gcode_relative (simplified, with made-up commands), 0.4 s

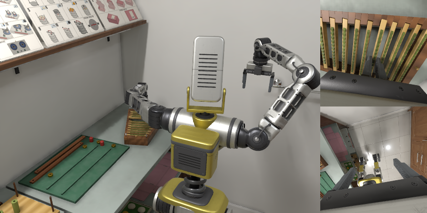R 376 -148 434, 0 0 -100, 0 -100 0, 110. L 492 560 69, 0 0 -100, 95 32 0, 11. Base. Camera -1030 -328 960, 81 41 -42, 44 -90 -1

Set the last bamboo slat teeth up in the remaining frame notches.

T2 G91 G1 X-0.3 Y-0.8 Z-2.4 A0.0 B0.0 C0.0 S0.0
